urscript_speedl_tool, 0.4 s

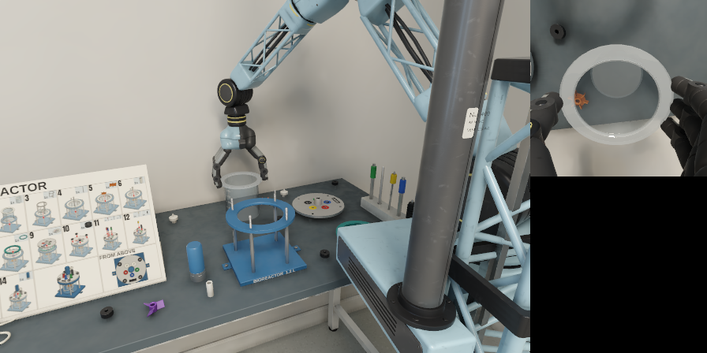R -99 393 1005, -1 100 0, -98 -1 -18, 136, tips 0 -83 176, 30 71 178, 0 77 178, -30 70 178. Base. Camera 535, -1 37 93, 100 4 0

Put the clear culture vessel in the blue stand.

speedl(in_tool([0.087, -0.013, -0.219, 0.00, 0.00, 0.00]), a=5)
rq_move(52)
set_thumb([0.000, 0.000, 0.000])
set_index([0.000, 0.000, 0.000])
set_middle([0.000, 0.000, 0.000])
set_ring([0.000, 0.000, 0.000])
set_base([0.000, 0.000, 0.000])
